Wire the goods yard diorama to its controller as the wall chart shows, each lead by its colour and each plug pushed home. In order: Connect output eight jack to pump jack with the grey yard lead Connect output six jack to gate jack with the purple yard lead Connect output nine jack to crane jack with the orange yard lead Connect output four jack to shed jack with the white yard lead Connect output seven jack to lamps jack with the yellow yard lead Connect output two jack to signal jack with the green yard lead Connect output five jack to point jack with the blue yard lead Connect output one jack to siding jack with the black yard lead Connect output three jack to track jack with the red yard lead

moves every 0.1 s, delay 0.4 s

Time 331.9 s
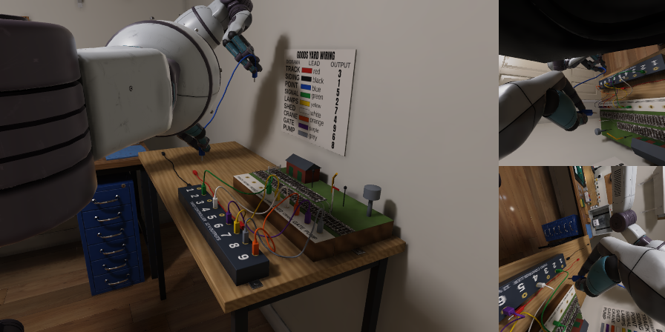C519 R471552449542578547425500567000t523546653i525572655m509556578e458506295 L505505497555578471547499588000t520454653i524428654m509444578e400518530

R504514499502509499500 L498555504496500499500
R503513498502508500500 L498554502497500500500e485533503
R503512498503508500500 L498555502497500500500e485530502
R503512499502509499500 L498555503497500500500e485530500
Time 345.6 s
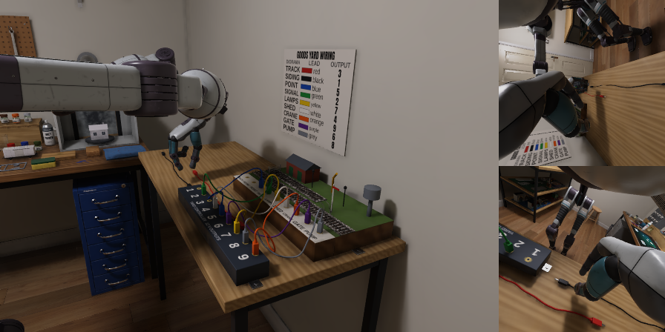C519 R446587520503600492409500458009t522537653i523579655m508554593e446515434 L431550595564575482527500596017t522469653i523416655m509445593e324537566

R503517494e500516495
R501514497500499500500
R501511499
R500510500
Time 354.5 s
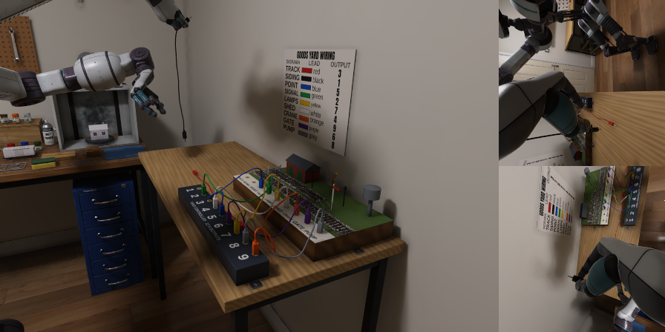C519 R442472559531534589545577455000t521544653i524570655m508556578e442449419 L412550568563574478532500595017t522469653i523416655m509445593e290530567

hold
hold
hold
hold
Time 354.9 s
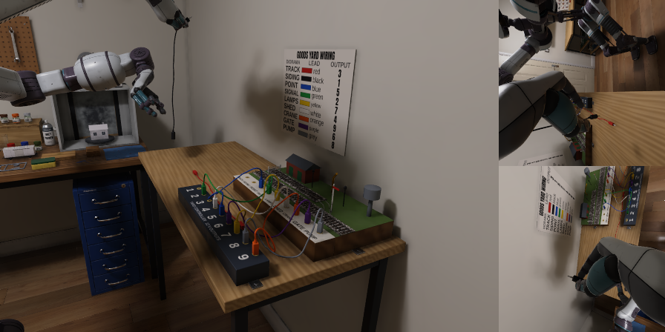C519 R442472559531534589545577455000t521544653i524570655m508556578e442449419 L412550568563574478532500595017t522469653i523416655m509445593e290530567

hold
hold
hold
hold
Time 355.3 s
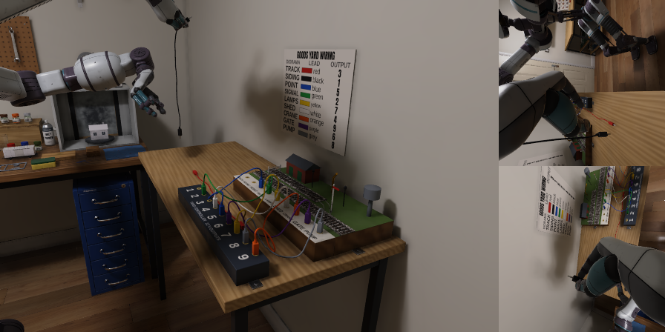C519 R442472559531534589545577455000t521544653i524570655m508556578e442449419 L412550568563574478532500595017t522469653i523416655m509445593e290530567

hold
hold
Rt504514496i503485494
hold
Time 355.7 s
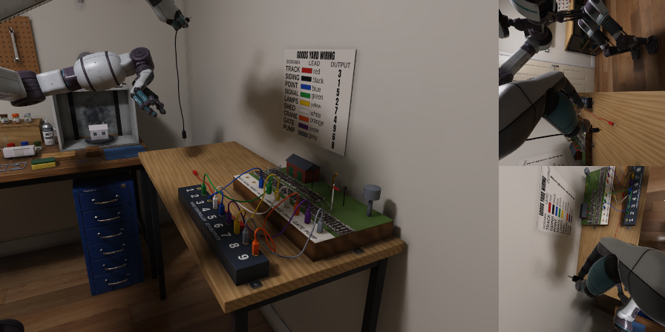C519 R442472559531534589545577455000t521544653i524570655m508556578e442449419 L412550568563574478532500595017t522469653i523416655m509445593e290530567

hold
hold
hold
hold
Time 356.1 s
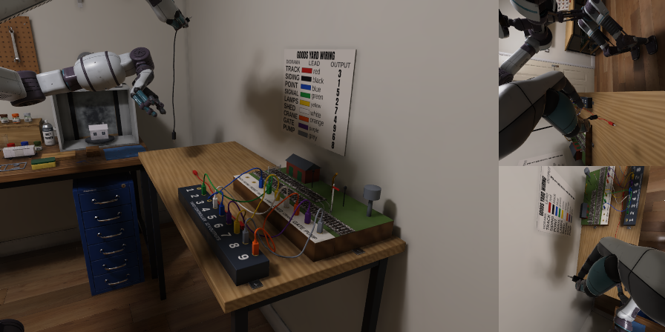C519 R442472559531534589545577455000t522543653i525570655m508556578e442449419 L412550568563574478532500595017t522469653i523416655m509445593e290530567

hold
hold
hold
hold
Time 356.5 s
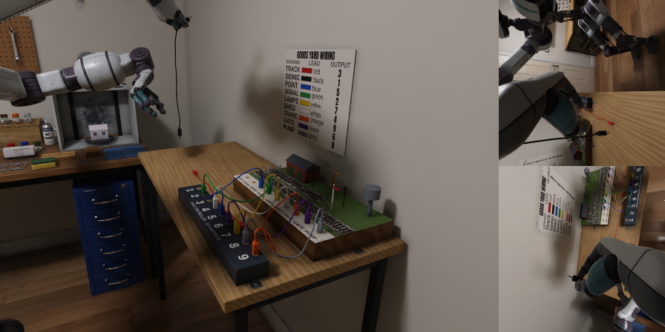C519 R442472559531534589545577455000t522543653i525570655m508556578e442449419 L412550568563574478532500595017t522469653i523416655m509445593e290530567

hold
hold
hold
hold
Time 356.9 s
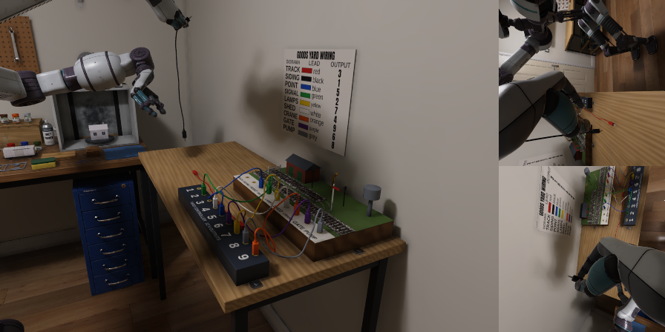C519 R442472559531534589545577455000t522543653i525570655m508556578e442449419 L412550568563574478532500595017t522469653i523416655m509445593e290530567

hold
hold
hold
hold
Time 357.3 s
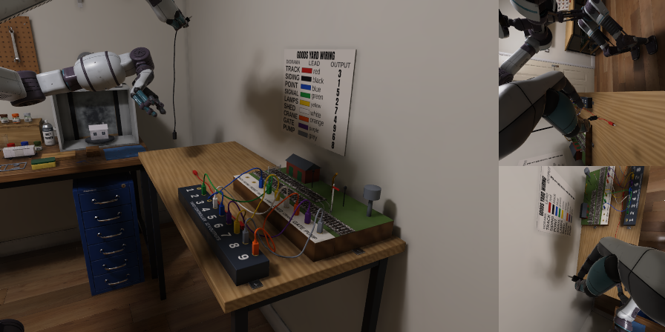C519 R442472559531534589545577455000t522543653i525570655m508556578e442449419 L412550568563574478532500595017t522469653i523416655m509445593e290530567

hold
hold
hold
hold
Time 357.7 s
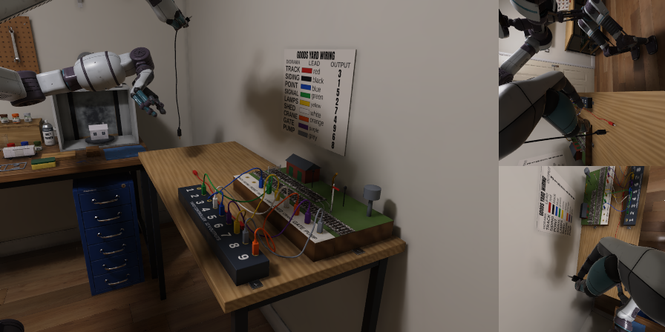C519 R442472559531534589545577455000t522543653i525570655m508556578e442449419 L412550568563574478532500595017t522469653i523416655m509445593e290530567

hold
hold
hold
hold
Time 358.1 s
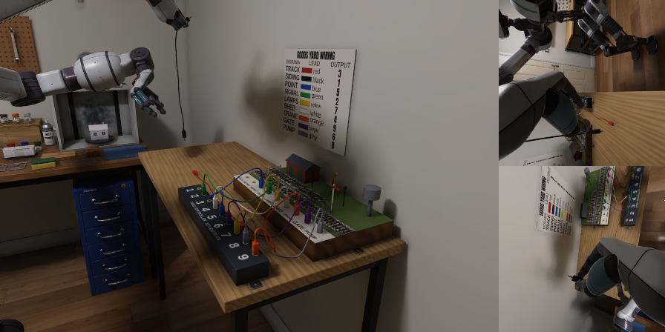C519 R442472559531534589545577455000t522543653i525570655m508556578e442449419 L412550568563574478532500595017t522469653i523416655m509445593e290530567

hold
hold
hold
hold
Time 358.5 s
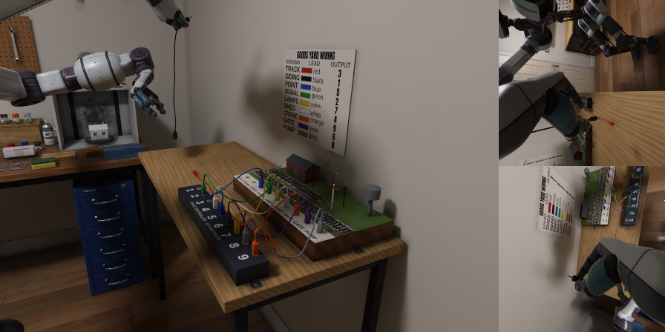C519 R442472559531534589545577455000t522543653i525570655m508556578e442449419 L412550568563574478532500595017t522469653i523416655m509445593e290530567

hold
hold
hold
hold
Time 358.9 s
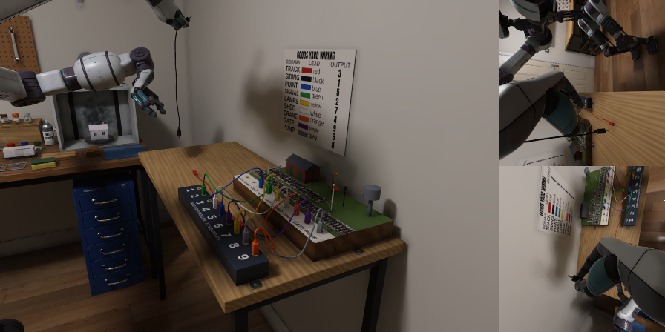C519 R442472559531534589545577455000t522543653i525570655m508556578e442449419 L412550568563574478532500595017t522469653i523416655m509445593e290530567

hold
hold
hold
hold
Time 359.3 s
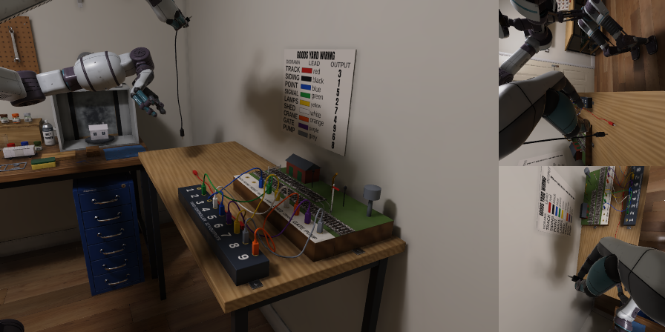C519 R442472559531534589545577455000t522543653i525570655m508556578e442449419 L412550568563574478532500595017t522469653i523416655m509445593e290530567

hold
hold
hold
hold
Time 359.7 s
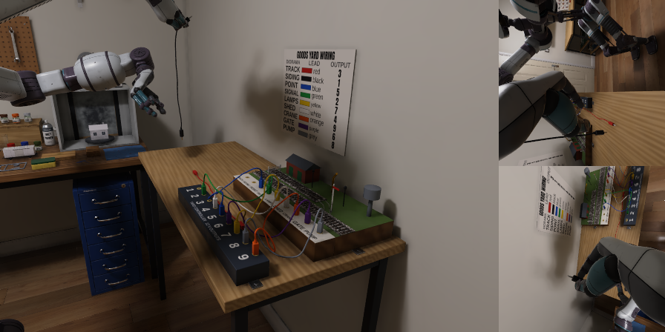C519 R442472559531534589545577455000t522543653i525570655m508556578e442449419 L412550568563574478532500595017t522469653i523416655m509445593e290530567

hold
hold
hold
hold
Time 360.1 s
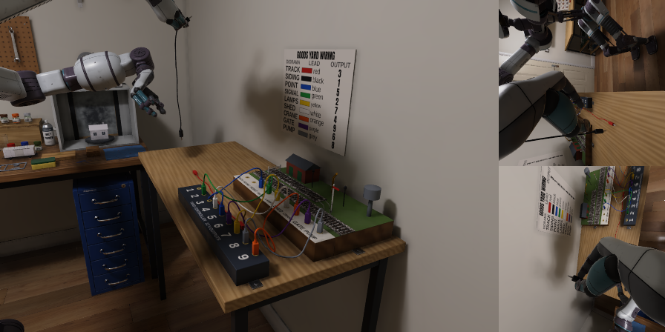C519 R442472559531534589545577455000t522543653i525570655m508556578e442449419 L412550568563574478532500595017t522469653i523416655m509445593e290530567

hold
hold
hold
hold
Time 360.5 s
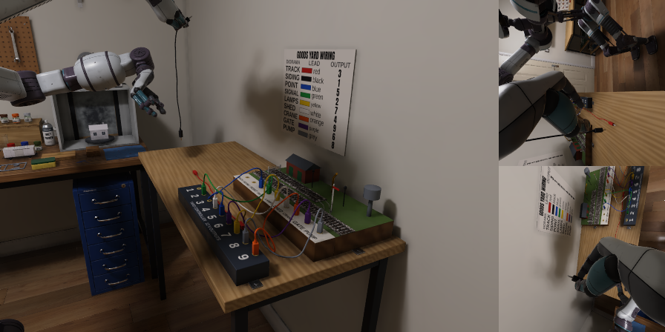C519 R442472559531534589545577455000t522543653i525570655m508556578e442449419 L412550568563574478532500595017t522469653i523416655m509445593e290530567

hold
hold
hold
hold
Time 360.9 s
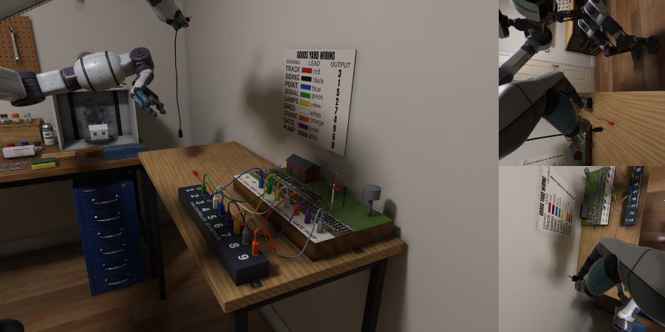C519 R442472559531534589545577455000t522543653i525570655m508556578e442449419 L412550568563574478532500595017t522469653i523416655m509445593e290530567

hold
hold
hold
hold
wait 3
